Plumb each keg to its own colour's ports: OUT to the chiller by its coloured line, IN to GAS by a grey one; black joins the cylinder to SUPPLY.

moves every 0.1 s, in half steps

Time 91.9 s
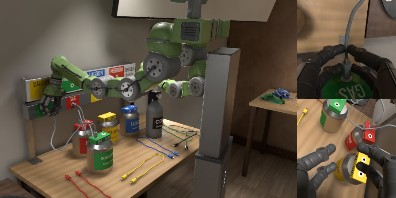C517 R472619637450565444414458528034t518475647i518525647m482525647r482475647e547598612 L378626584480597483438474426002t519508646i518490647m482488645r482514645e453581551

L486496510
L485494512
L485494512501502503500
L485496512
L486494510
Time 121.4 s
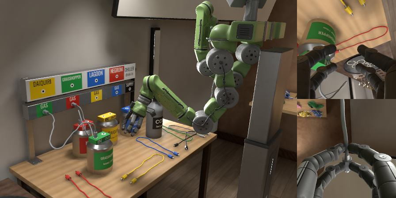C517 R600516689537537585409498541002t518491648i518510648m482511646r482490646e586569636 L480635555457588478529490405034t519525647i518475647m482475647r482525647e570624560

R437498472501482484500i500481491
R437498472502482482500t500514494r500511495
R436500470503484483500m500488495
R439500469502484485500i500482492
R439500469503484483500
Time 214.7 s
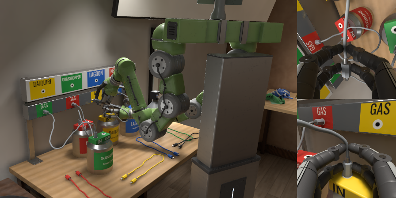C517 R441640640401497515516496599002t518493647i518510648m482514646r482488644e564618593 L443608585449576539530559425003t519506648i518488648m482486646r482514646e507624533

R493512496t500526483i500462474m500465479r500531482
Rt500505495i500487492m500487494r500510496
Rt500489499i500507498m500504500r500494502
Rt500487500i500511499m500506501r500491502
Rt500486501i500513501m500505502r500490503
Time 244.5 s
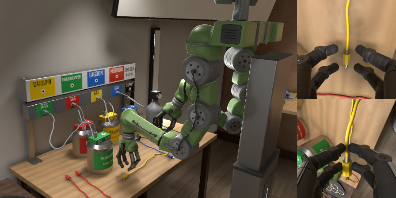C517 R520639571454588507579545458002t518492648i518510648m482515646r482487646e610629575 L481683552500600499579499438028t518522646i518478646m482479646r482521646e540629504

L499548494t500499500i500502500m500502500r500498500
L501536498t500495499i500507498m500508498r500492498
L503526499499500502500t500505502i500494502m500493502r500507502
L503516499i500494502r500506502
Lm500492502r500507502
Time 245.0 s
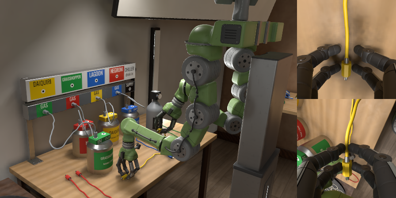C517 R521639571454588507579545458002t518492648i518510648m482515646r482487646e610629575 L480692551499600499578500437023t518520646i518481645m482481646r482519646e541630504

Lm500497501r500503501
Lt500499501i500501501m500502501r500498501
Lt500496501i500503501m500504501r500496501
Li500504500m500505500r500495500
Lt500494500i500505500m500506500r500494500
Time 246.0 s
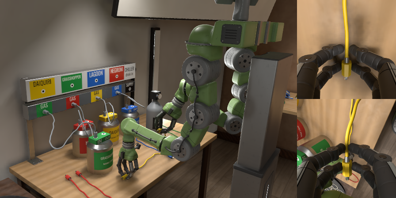C517 R521639571454588507579545458002t518492648i518510648m482515646r482487646e610629575 L480692551499600499578500437006t518510646i518489647m482485647r482516647e541630504

Li500505500
Lt500494500i500506500r500499500
Lt500493499i500507499
Lt500496498i500504498m500502499r500498499
Lt500489495i500514494m500512496r500488496
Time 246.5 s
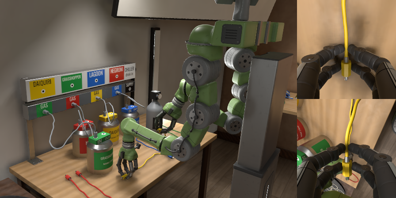C517 R521639571454588507579545458002t518492648i518510648m482515646r482487646e610629575 L480692551499600500578500437004t518509648i518489648m482484647r482516647e541630504

Lt500484492i500522489m500520492r500480492
Lt500480490i500527486m500525489r500476489
Lm500524489
hold
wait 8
R498492503498504503500 L501494498
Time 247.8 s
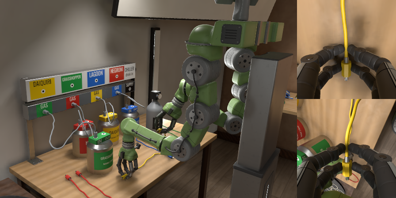C517 R521639571454588507579545457002t518492648i518510648m482515646r482487646e610629575 L480692551499600500578500437003t518508647i518489648m482486646r482514646e541630504

R493482512493510507500 L501480498
R486464522487522513500 L501454498
R481448533479532518500 L501430498497502501500
R480434544473540523500 L500412500499504502500
R481424552471546527500 L498400503500510504500
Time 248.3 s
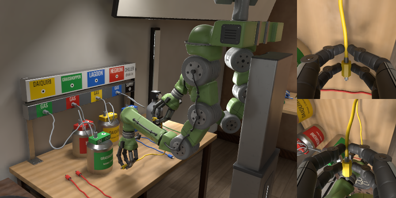C517 R515626580442581506557545431002t518492648i518510648m482515646r482487646e607628575 L480676551498600499576501436003t518508647i518489648m482486646r482514646e541628504

R484420556470546529500 L492402509497524512500
R487418558469546530500 L488408516496538521500
R492416558468544532500 L487416518496544526500
R497416557465544533500 L485422517493546526500
R503416556465542533500 L485428517490546527500
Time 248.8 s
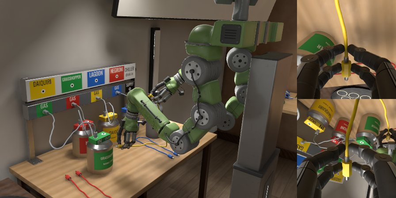C517 R512603596425565511511528405002t518492648i518510648m482515646r482487646e602626577 L475653555477597499547511412003t518508647i518489648m482486646r482514646e540624506

R507416556465540533500e480492516 L487428518489546529500
R511418554464538534500 L488428516487544528500
R513420551462536535500 L488426516485544528500
R516426543459532536500 L488426516482544529500
R514432537457530534500 L487424518482542529500
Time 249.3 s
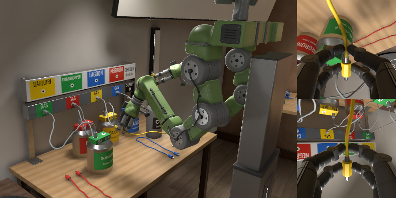C517 R514582609412545517476489404002t518492648i518510648m482515646r482487646e599623581 L471633560453588501505504400003t518508647i518489648m482486646r482514646e541620508

R510440530455524533500 L485422517479540529500
R502446523453520534500 L485422517475540529500
R494448517450514535500 L484422518471538527500
R489448514448510534500 L483420520471534527500
R486448515448506534500e491500518 L481420519469532527500
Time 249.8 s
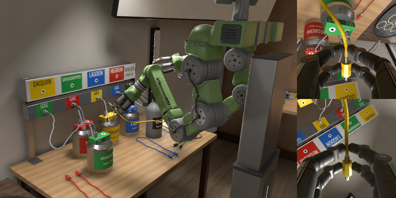C517 R513567615404524514473440425002t518492648i518510648m482515646r482487646e599621584 L465611565432574501473477407003t518508647i518489648m482486646r482514646e539614513

R486448515448504534500e488504519 L481418519464532527500e493470526
R485448517447502533500 L481414519461530525500
R485448517447500533500 L483412520459526524500
R486448519447496533500 L486412519457524523500
R487448520447496533500 L487410518456522522500
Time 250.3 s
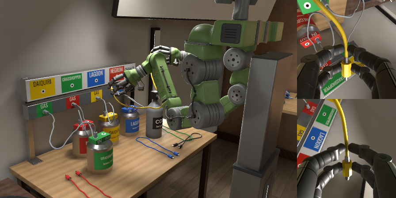C517 R508553620400501508497406465002t518492648i518510648m482515646r482487646e596620589 L460588570418557495461438432003t518508647i518489648m482486646r482514646e537605521

R491454522451496529500 L491416514458518518500
R494460520459496524500 L494428510464512515500
R499470513472496518500 L499448506475508510500
R499482506483496513500 L501466503484506507500
R499490502 L501482498
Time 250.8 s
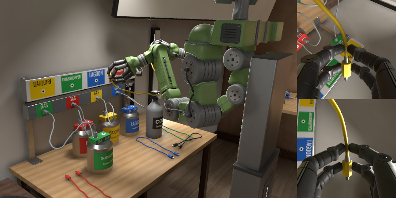C517 R506545625401486506514401494002t518492648i518510648m482515646r482487646e595619592 L458573573412547490463419454003t518508647i518489648m482486646r482514646e536598528

R501496498
R502498497500502500500 L500498496499500502500
L501500498
R502500497500500500500
R501500498
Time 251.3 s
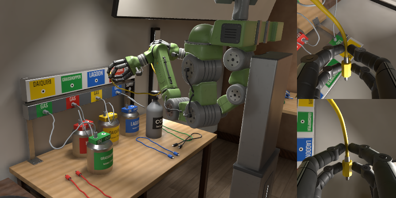C517 R506544625401486506514401494002t518492648i518510648m482515646r482487646e595619592 L458573573412546489463419455003t518508647i518489648m482486646r482514646e536598529

hold
hold
hold
hold
B501501500
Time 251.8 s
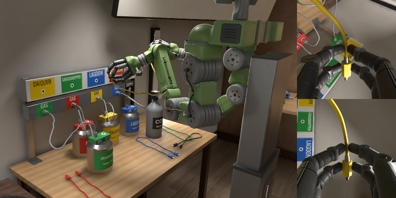C517 R506544625401486506514401494002t518492648i518510648m482515646r482487646e595619592 L458573573412546490463419454003t518508647i518489648m482486646r482514646e536598529

B502502500
B503503500
B503503500
B504504500
B504504500
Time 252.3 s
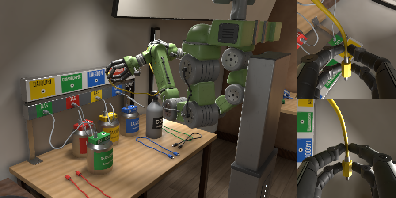C517 R504544625401486506514401494002t518492648i518510648m482515646r482487646e593619592 L456573573412546490463419455003t518508647i518489648m482486646r482514646e534598528

B505504500
B505505500
R502498497 B505506500
B506506500
B507506500
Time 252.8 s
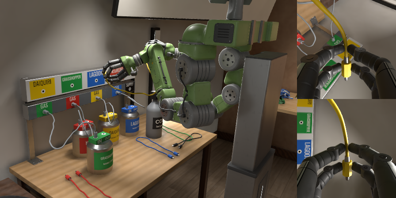C517 R500544624401486506514401494002t518492648i518510648m482515646r482487646e589619591 L452573572412546490463419454003t518508647i518489648m482486646r482514646e530598528

B507506500
B507507500
B507507500
B507507500
B507507500
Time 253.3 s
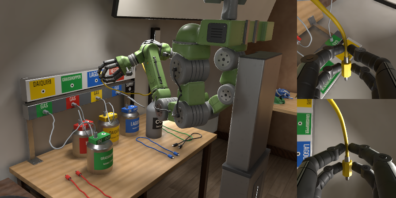C517 R495544624401486506514401494002t518492648i518510648m482515646r482487646e584619591 L446573572412546490463419454003t518508647i518489648m482486646r482514646e525598527

B508508499
B508508499
B508508500
B508508501
B508508500
